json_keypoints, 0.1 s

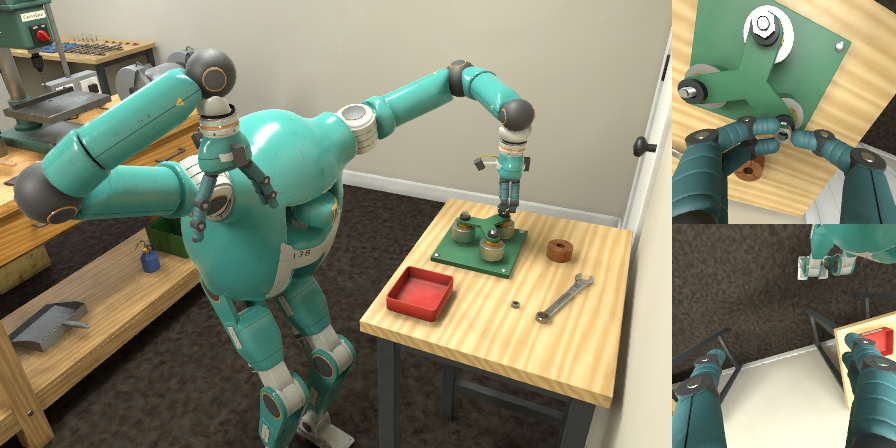R 280 -300 1161, 0 0 -100, 0 100 0, 126, tips 0 -75 146, 12 74 147, -12 74 147. L 444 358 945, -2 0 -100, -57 82 1, 10, tips 0 15 129, 12 -12 131, -12 -11 131. Base. Camera 957 -749 1591, -61 62 -50, 73 68 -5
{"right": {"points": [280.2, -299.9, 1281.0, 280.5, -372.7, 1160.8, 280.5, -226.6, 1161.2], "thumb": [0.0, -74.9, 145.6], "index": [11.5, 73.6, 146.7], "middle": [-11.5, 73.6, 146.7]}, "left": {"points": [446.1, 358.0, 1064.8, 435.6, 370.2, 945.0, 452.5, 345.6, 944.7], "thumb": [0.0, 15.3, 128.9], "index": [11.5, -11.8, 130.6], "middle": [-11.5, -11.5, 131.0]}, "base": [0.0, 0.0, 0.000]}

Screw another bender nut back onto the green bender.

{"right": {"points": [280.2, -299.8, 1281.0, 280.4, -372.6, 1160.8, 280.5, -226.5, 1161.2]}, "left": {"points": [446.1, 357.9, 1059.1, 438.5, 366.2, 939.2, 449.5, 349.5, 939.0], "thumb": [0.0, 10.3, 126.0], "index": [11.5, -6.8, 128.0], "middle": [-11.5, -5.5, 127.3]}}
